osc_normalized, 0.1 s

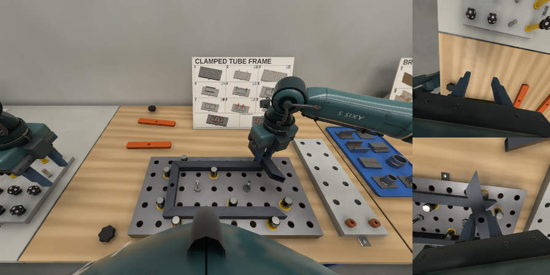R 415 -171 965, 1 1 -100, 33 -94 0, 25. L 341 392 994, 1 0 -100, 100 -5 1, 48. Base. Head 0 45. Camera 111 0 1350, 71 0 -71, 0 -100 0

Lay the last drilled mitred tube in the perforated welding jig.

[-0.100, -0.049, -0.007, 0.000, 0.001, -0.144, 1.00, 0.000, 0.000, 0.000, 0.000, 0.000, 0.000, 0.13, 0.000, 0.000, 0.000, 0.000, 0.000]
